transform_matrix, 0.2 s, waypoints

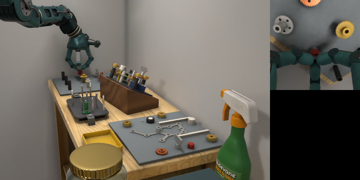R 583 60 44, 0 0 -100, -92 40 0, 6, tips 0 -12 136, 10 6 136, -9 5 136. Base. Camera -384 -744 379, 83 46 -32, 49 -87 1
matrix: -0.399 -0.917 0.001 0.583 -0.917 0.399 -0.001 0.060 0.001 -0.001 -1.000 0.044; gripper: 0.006; thumb: 0.000 -0.012 0.136; index: 0.010 0.006 0.136; middle: -0.009 0.005 0.136
base: 0.000 0.000 0.000

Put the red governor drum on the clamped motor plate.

matrix: -0.399 -0.917 0.001 0.574 -0.917 0.399 -0.001 0.052 0.001 -0.002 -1.000 0.077; gripper: 0.000; thumb: 0.000 -0.007 0.133; index: 0.002 0.001 0.130; middle: -0.002 0.001 0.131
base: 0.001 0.000 0.001
